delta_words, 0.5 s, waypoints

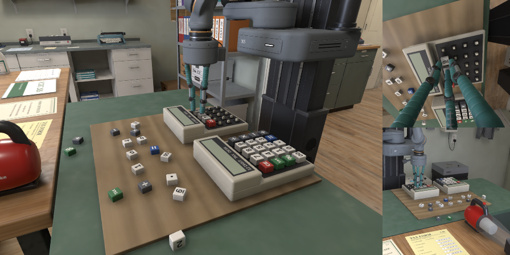R 26 258 695, 0 100 -1, 58 1 81, 24. Camera 328, 0 43 90, 100 0 0

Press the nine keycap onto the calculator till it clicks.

R left 3 down 5 away 5 close 24
